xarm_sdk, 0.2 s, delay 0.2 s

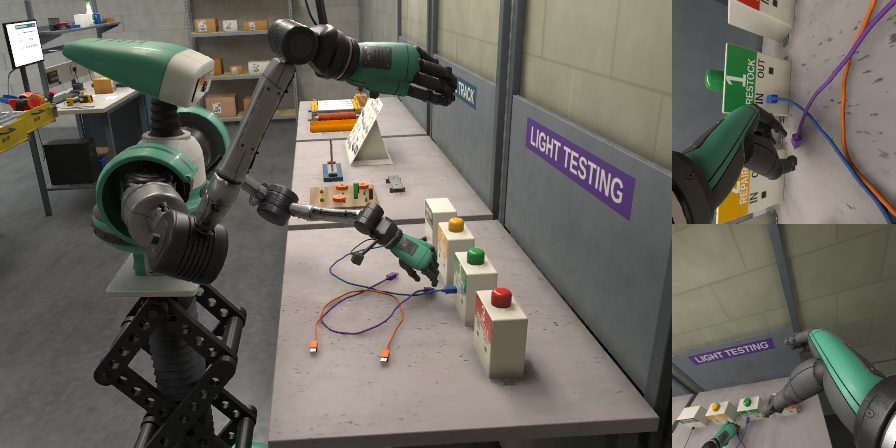R 493 -374 591, 38 72 -57, 92 -36 16, 96, tips 15 -12 123, 21 106 124, 4 106 125, -13 107 122, -28 104 102. L 599 61 39, 37 38 -85, -73 69 0, 21, tips 15 -22 124, 15 -72 125, 7 -44 74, -10 -40 66, -21 -39 59. Base. Camera 350 -1302 733, 2 93 -36, 100 -4 -4
right.set_servo_cartesian([492.9, -374.0, 591.3, 164.0, -53.4, 81.7])
right.set_gripper_position(850)
right.move_thumb(14.9, -12.0, 123.1)
right.move_index(21.1, 105.6, 124.2)
right.move_middle(3.9, 106.3, 125.3)
right.move_ring(-12.5, 106.7, 121.6)
right.move_little(-28.1, 104.4, 102.2)
left.set_servo_cartesian([598.9, 60.7, 39.3, -179.9, 32.1, -133.4])
left.set_gripper_position(182)
left.move_thumb(14.8, -22.1, 124.0)
left.move_index(15.2, -71.6, 125.2)
left.move_middle(6.5, -43.8, 73.8)
left.move_ring(-9.9, -39.9, 66.0)
left.move_little(-21.5, -38.8, 59.2)
base.move(0.0, 0.0, 0.0)

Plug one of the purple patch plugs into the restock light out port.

right.set_servo_cartesian([492.8, -374.0, 591.2, 164.0, -53.4, 81.7])
left.set_servo_cartesian([602.0, 52.8, 35.4, -179.9, 31.4, -133.4])
left.set_gripper_position(178)
left.move_thumb(14.6, -22.1, 124.0)
left.move_index(15.1, -71.5, 125.2)
left.move_middle(6.5, -43.7, 73.4)
left.move_ring(-9.9, -39.9, 66.2)
left.move_little(-21.0, -38.8, 58.5)
base.move(0.1, 0.0, 0.0)
